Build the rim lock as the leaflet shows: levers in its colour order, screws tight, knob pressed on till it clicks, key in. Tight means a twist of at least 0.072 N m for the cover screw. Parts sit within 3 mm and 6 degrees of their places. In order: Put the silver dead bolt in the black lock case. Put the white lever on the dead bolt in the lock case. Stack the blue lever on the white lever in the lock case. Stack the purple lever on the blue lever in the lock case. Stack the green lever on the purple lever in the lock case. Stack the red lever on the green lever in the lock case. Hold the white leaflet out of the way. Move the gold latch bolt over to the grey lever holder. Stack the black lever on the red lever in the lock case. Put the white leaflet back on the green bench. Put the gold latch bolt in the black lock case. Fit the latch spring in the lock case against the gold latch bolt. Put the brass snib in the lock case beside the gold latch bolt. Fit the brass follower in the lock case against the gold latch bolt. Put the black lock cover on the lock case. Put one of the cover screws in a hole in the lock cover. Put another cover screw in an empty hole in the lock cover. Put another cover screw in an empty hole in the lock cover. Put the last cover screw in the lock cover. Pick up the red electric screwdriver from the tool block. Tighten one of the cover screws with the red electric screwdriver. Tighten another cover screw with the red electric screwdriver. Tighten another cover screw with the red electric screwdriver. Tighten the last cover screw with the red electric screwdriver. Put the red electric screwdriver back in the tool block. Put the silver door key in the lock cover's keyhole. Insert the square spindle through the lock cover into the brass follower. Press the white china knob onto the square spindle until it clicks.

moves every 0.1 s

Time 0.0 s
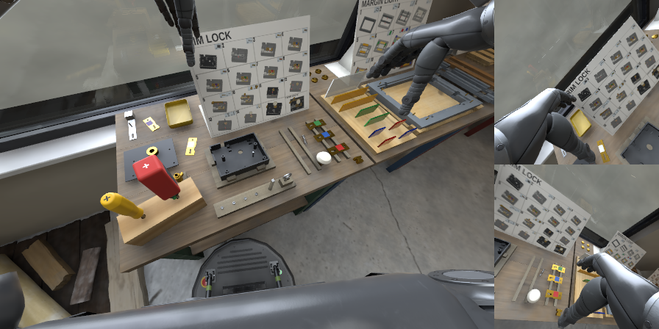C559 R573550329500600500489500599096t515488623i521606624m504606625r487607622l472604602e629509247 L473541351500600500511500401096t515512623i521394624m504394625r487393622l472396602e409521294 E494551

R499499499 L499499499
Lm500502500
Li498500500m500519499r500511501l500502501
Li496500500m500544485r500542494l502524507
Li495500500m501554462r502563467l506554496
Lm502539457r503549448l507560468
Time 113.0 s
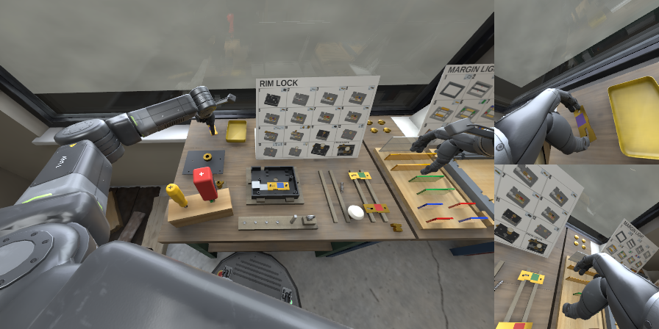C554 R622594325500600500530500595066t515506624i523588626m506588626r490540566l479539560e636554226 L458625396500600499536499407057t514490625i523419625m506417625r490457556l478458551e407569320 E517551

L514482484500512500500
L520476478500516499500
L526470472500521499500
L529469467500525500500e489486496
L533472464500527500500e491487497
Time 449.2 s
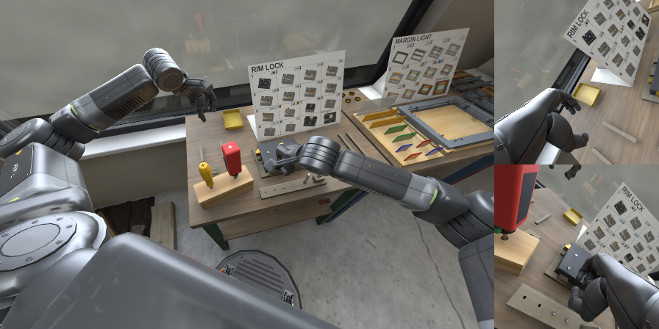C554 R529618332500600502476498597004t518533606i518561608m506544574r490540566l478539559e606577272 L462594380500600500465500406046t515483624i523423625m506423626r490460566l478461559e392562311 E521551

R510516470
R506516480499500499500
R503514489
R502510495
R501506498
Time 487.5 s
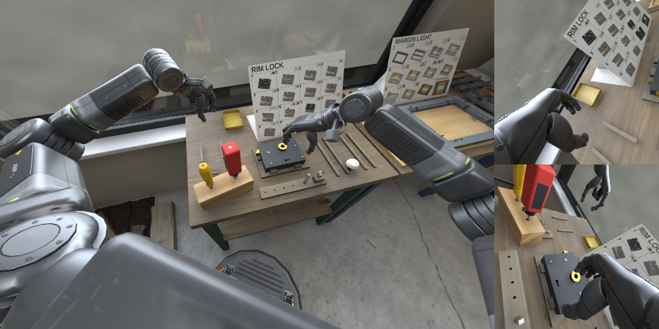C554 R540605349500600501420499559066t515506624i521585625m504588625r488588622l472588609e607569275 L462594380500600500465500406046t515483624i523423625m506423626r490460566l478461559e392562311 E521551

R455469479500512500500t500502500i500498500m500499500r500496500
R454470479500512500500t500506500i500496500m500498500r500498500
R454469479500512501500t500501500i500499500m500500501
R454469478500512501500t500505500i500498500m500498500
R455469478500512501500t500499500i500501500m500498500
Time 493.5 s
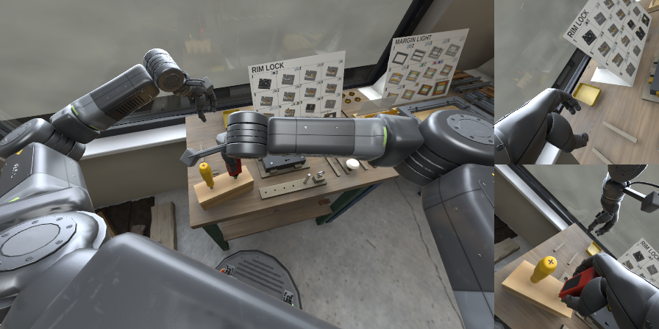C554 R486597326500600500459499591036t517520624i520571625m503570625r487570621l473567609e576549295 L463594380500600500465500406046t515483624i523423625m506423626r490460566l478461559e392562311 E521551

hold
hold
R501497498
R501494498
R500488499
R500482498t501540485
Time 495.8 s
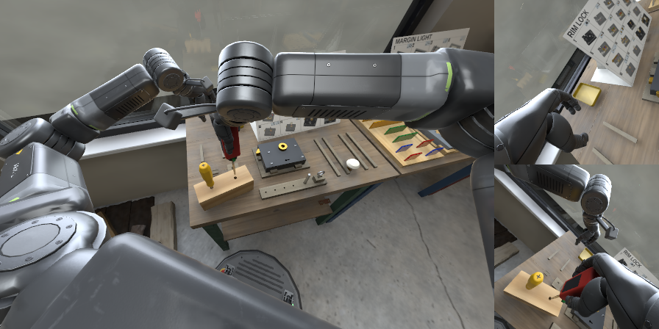C554 R486575325500600500459499591036t515520624i520570625m504570625r488571621l473567609e576527292 L463594380500600500465500406046t515483624i523423625m506423626r490460566l478461559e392562311 E521551

hold
R505498501
R511499504500501500500
R520500509501503500500
R528501514501504500500
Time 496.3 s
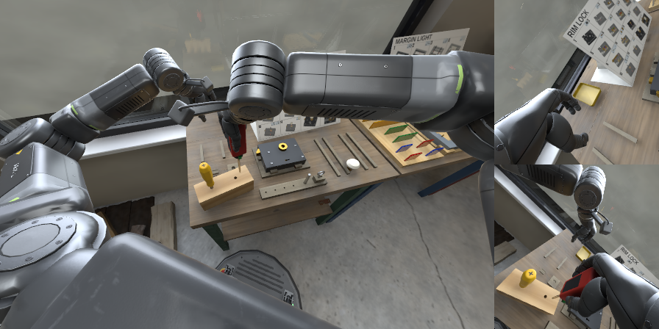C554 R491575328500600501462499592036t515520624i520570625m504571625r488571621l473567609e579528291 L463594380500600500465500406046t515483624i523423625m506423626r490460566l478461559e392562311 E521551

R537502519501505500500
R542503522500506501500
R544504522500506501500e528507489
R542505521501506500500e524504489
R535505518501505500500
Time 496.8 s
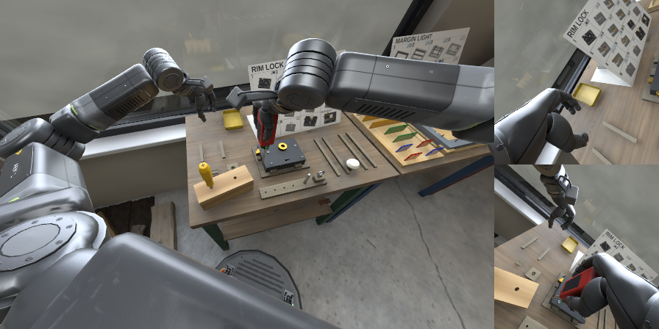C554 R511578340499600502471498596036t515520624i520570625m504571625r488571621l473567609e593532286 L462594380500600500465500406046t515483624i523423625m506423626r490460566l478461559e392562311 E521551

R526506514501504500500
R516506508
R508506503
R503504500
R501502499
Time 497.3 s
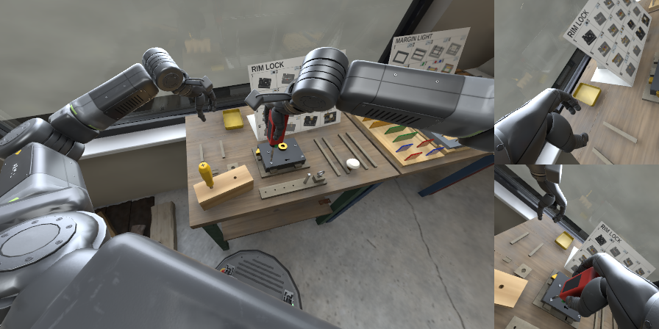C554 R517582343499600502474498596036t515520624i520570625m504571625r488571621l473567609e597535284 L462594380500600500465500406046t515483624i523423625m506423626r490460566l478461559e392562311 E521551

hold
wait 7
R501499499
R501501500499501499500
R502503500
R501503499
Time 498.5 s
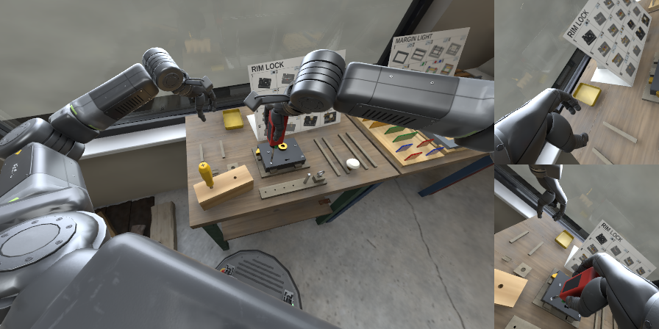C554 R518583344499600501474499597036t515520624i520570625m504571625r488571621l473567609e596535285 L462594380500600500465500406046t515483624i523423625m506423626r490460566l478461559e392562311 E521551

R501504499
R501504498
R501503498
R501498499
hold
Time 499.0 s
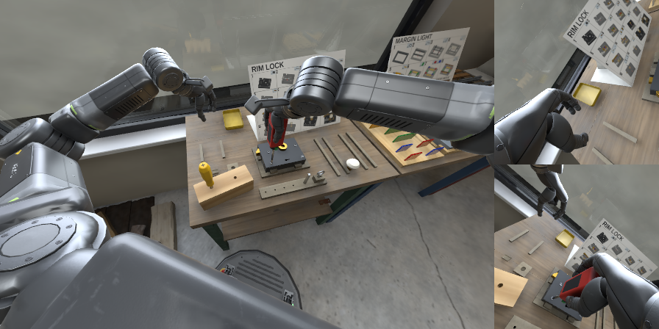C554 R518585344500600501474499597036t515520624i520570625m504571625r488571621l473567609e597536285 L462594380500600500465500406046t515483624i523423625m506423626r490460566l478461559e392562311 E521551

hold
hold
hold
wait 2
R500500498
R500502498
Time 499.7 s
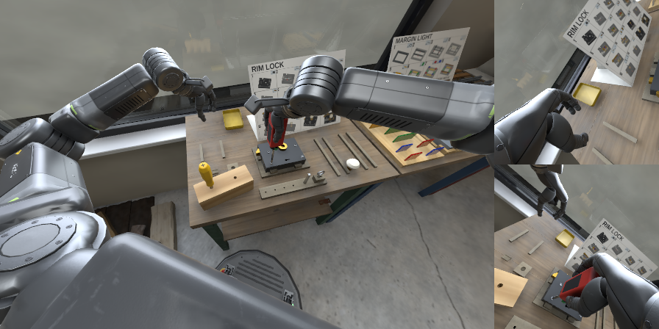C554 R518585344499600501474499597036t515520624i520570625m504571625r488571621l473567609e597537285 L462594380500600500465500406046t515483624i523423625m506423626r490460566l478461559e392562311 E521551

R500503499
R501503499
hold
R502504499
hold
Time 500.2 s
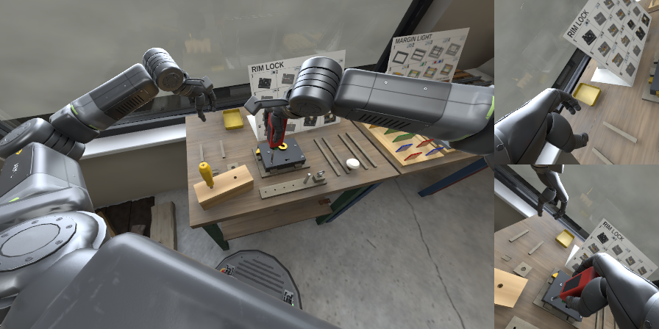C554 R518585344499600502474498597036t514520624i520570625m504571625r488571621l473567609e596537285 L462594380500600500465500406046t515483624i523423625m506423626r490460566l478461559e392562311 E521551

hold
R501503498500501500500
hold
R501504498
hold
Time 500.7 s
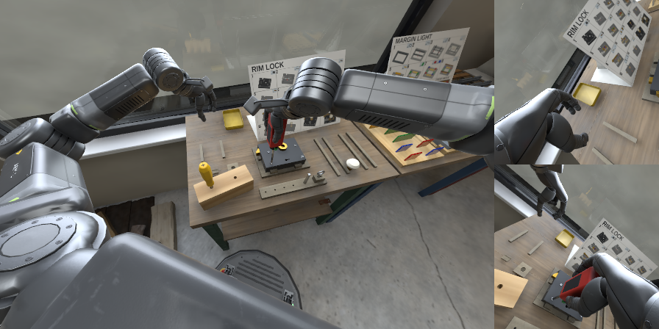C554 R517585344499600502475498597036t514520624i520570625m504571625r488571621l473567609e596537285 L462594380500600500465500406046t515483624i523423625m506423626r490460566l478461559e392562311 E521551

Rt502540486i500476492m501486495r500494499
hold
hold
hold
hold
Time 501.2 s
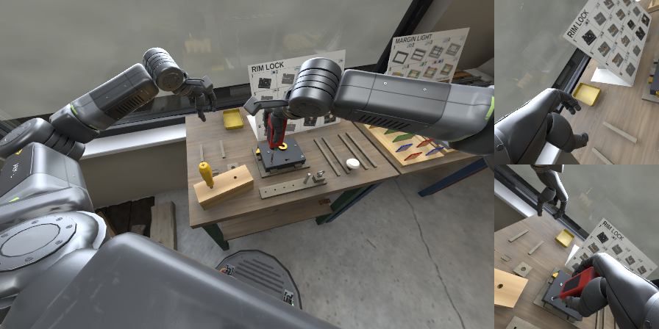C554 R517585344499600502475498597036t514519624i521569625m504570625r487571622l473567609e596537285 L462594380500600500465500406046t515483624i523423625m506423626r490460566l478461559e392562311 E521551

R502503499500501500500
R502504499
hold
hold
Rt503541485i499477492
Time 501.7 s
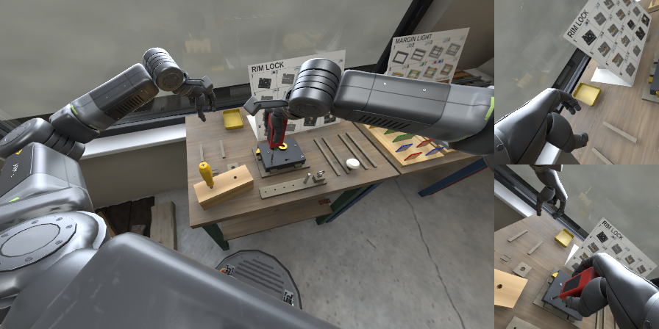C554 R518585344499600502476498597036t514519624i521569625m504570625r487571622l473567609e596537285 L462594380500600500465500406046t515483624i523423625m506423626r490460566l478461559e392562311 E521551

hold
hold
R501503499
R501502499
hold
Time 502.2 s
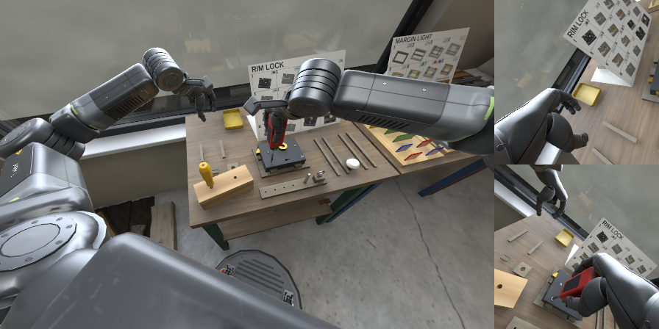C554 R518586344499600501476498597036t515519624i521570625m504570625r487571622l473567609e596537285 L462594380500600500465500406046t515483624i523423625m506423626r490460566l478461559e392562311 E521551

R501502499500501500500
hold
R501501498
hold
hold
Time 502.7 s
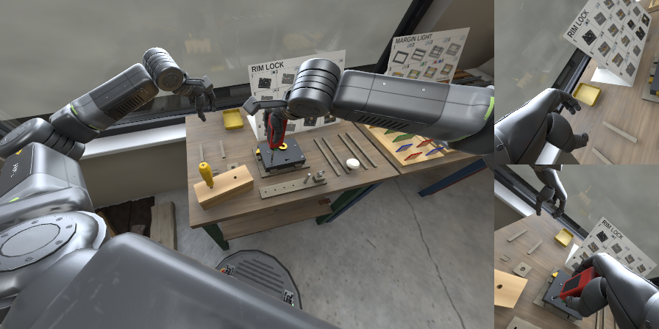C554 R518586344499600501477499597036t515519624i521570625m504570625r487571622l473567609e596537285 L462594380500600500465500406046t515483624i523423625m506423626r490460566l478461559e392562311 E521551

hold
R501502499
hold
hold
R501501499500501500500
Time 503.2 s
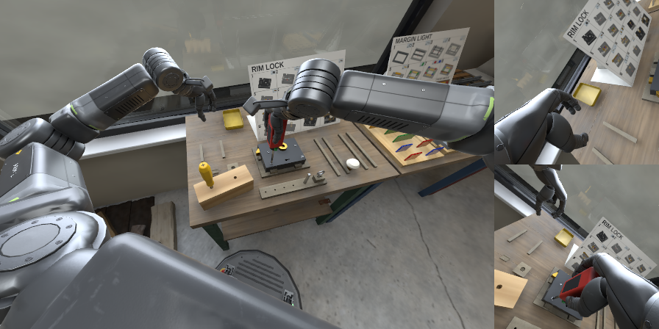C554 R518586344499600501477498597036t515519624i521570625m504570625r487571622l473567609e596537285 L462594380500600500465500406046t515483624i523423625m506423626r490460566l478461559e392562311 E521551

hold
R501502499
hold
Rt504541485m501487495
hold
